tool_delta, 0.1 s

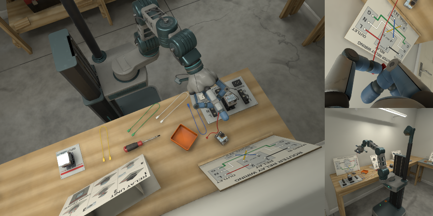R 135 751 305, 43 69 -58, 89 -21 41, 0, tips 0 -5 138, -23 0 98, 0 12 133, -131 0 131. Base. Camera 1996, -7 92 38, 100 7 0

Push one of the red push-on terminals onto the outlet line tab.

R500500500t500504498i500500500m500496498r500500500 B500500500
